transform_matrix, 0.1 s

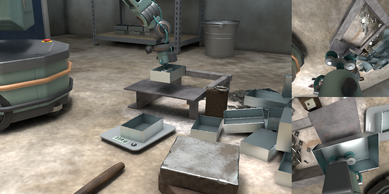R 656 -172 141, 13 -20 -97, -71 -70 5, 0. L 602 27 355, 7 -24 -97, 87 -45 17, 40. Camera 340 -1299 458, 19 93 -32, 98 -20 -1
right matrix: 0.694 -0.708 0.131 0.656 -0.681 -0.704 -0.200 -0.172 0.234 0.050 -0.971 0.141; gripper: 0.000
left matrix: 0.482 0.874 0.067 0.602 0.858 -0.455 -0.237 0.027 -0.176 0.172 -0.969 0.355; gripper: 0.040

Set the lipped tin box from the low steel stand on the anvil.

right matrix: 0.692 -0.710 0.131 0.655 -0.679 -0.702 -0.214 -0.172 0.244 0.059 -0.968 0.149
left matrix: 0.482 0.874 0.068 0.601 0.858 -0.455 -0.237 0.027 -0.176 0.172 -0.969 0.355
